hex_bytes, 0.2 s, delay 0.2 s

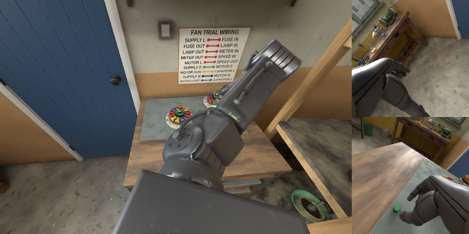R 182 497 459, 5 97 -26, -98 0 -18, 14, tips 12 21 104, 13 58 105, 5 36 62, -8 34 56, -18 33 50. L -506 340 -220, 0 100 0, 97 0 -26, 81, tips 13 10 103, 18 -89 104, 3 -90 105, -11 -90 102, -24 -88 86. Base. Head -75 43. Camera 1406, 0 68 73, 100 0 0

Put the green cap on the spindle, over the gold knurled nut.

8188118A0800800800D1D800800800800800800800800800800800800800800800800800800800800800000800800800800800800800800800800800800800800800800800800800800
